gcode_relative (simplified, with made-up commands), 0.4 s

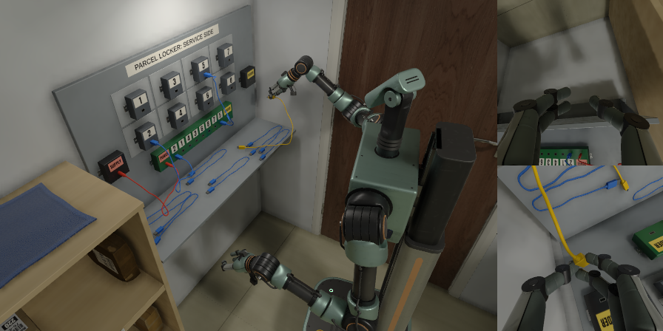R 606 -581 1036, 65 -7 -75, 44 84 30, 1, tips 0 -10 145, 12 15 147, -12 0 142. L 507 212 758, 74 -31 -59, 47 87 14, 26, tips 0 22 145, 12 -22 147, -12 -21 146. Base. Camera 87 908 1849, 32 -71 -62, -93 -38 -5

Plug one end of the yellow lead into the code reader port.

T1 G91 G1 X33.7 Y-18.9 Z45.4 A5.4 B-5.4 C-9.6 S0.0
